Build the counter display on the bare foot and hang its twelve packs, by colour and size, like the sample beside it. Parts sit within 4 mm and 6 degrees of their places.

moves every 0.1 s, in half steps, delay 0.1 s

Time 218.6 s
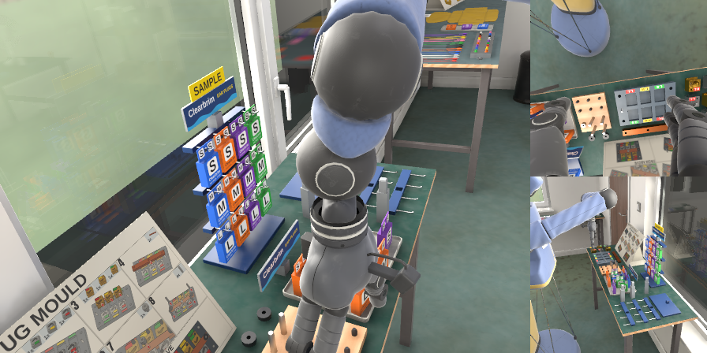C529 R512613343500600500435500424152t500408677i515590678m485590678e554504440

R502498499
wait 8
Rt500501500i500499500m500499500
R503496500t500509500i500491500m500491500e504490502
R503494500t500512500i500488500m500488500e506480498
Rt500511499i500489499m500489499e506484498
Rt500508499i500490499m500490499
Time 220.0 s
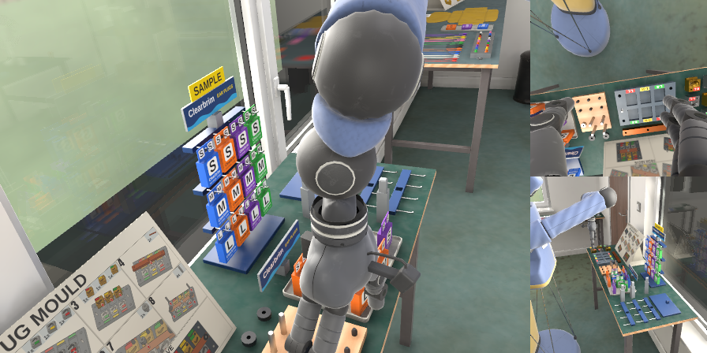C529 R512613344500600500435500424142t500417677i515582679m485582679e555502439

Rt500507500i500489500m500489500
Rt500506500i500488500m500488500
Rt500506500i500488500m500488500
Rt500507500i500488500m500488500
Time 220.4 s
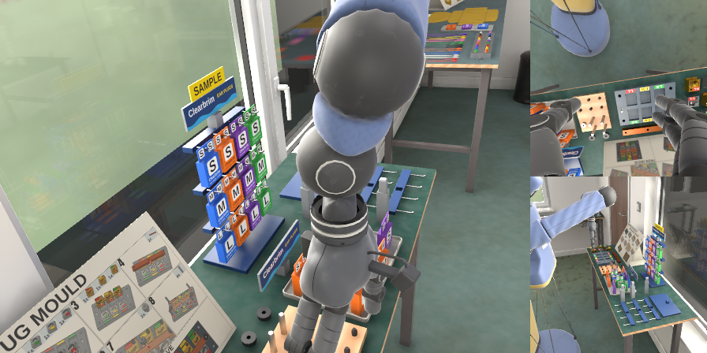C529 R512613344500600500435500424119t500426677i515568678m485568678e556501439

R504496499t500508500i500488500m500488500
Rt500508500i500488500m500488500
R504496499t500509500i500488498m500488498
Rt500509500i500488492m500488492
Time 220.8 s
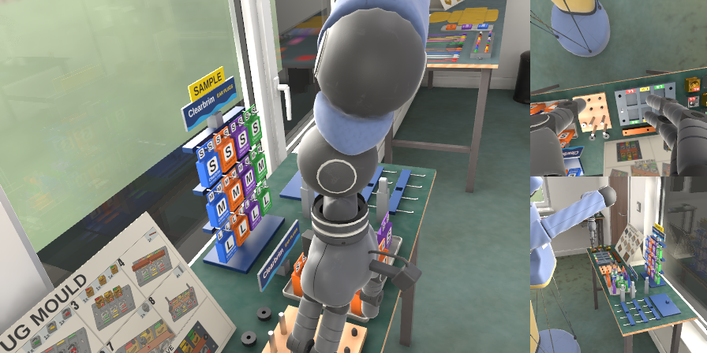C529 R513612344500600500435500424095t500435677i515553678m485553678e556501439

Rt500510500i500488487m500488487
R502498499t500510500i500488485m500488485
Rt500510498i500490490m500490490
R502496499t500512490i500497495m500497495
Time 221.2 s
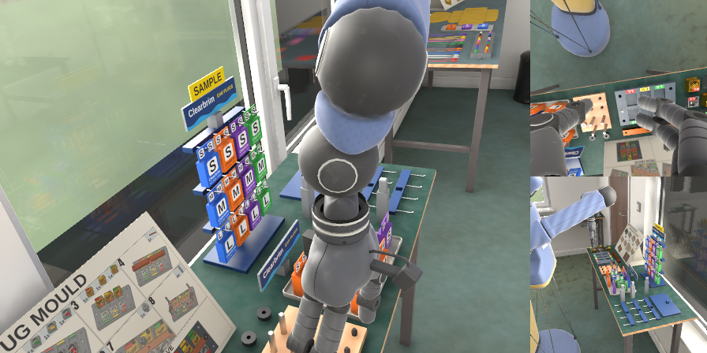C529 R513612344500600500435500424067t500447677i515536665m485536665e556501439

R502490499t500512485i500498498m500498498e500496503
R502482499t500512485i500498499m500498499e500486503
R502474499t500508494e500478503
R503466500t500502504i500495499m500495499e500470503
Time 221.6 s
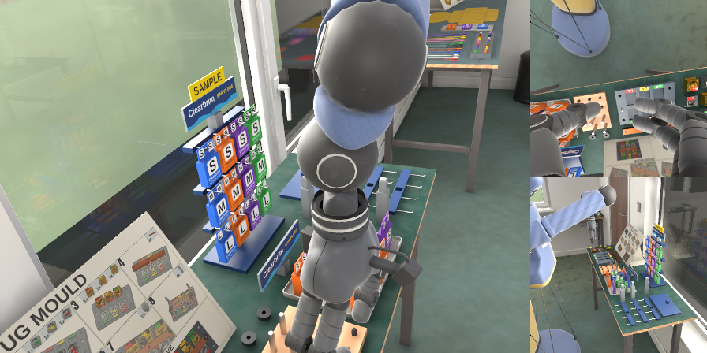C529 R513610343500600500435500424046t500463663i515532660m485532660e556499439

R503458500t500496504i500499500m500499500e500464503
R502450499t500500496i500501500m500501500e501458502
R503450498t500503494e501458502
R503452498t500502496i500501500m500501500e500460503
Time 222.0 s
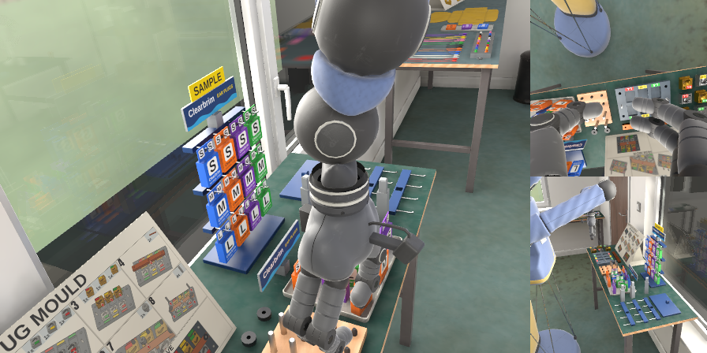C529 R513602344500600500435500424043t500464663i515529660m485529660e556491439

R502454499t500503499i500496499m500496499e500458503
R502456499t500502499i500500501m500500501e500458503
R503454500i500501501m500501501e500458503
R503452500e500458503
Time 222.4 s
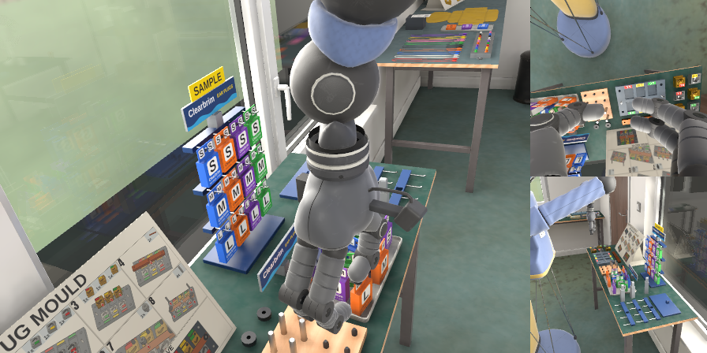C529 R513592343500600500435500424038t500468659i515528659m485528659e556481439

R502452499i500501500m500501500e500458503
R503454498e501458502
R503460498e500464503
R502460499e500464503
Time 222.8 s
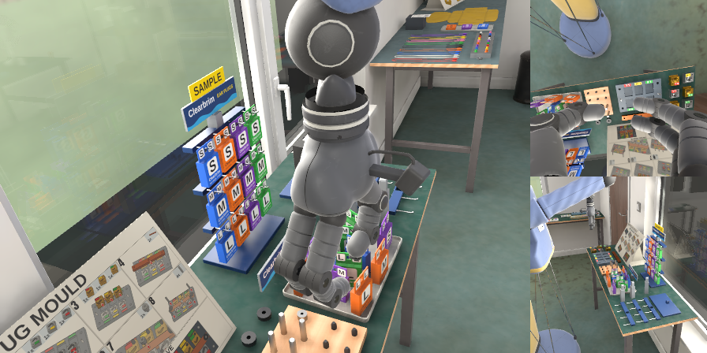C529 R513582343500600500435500424039t500469658i515530660m485530660e556471439

R502458499e500462503
R503456500e500460503
R503454500e500458503
R502454499e500458503
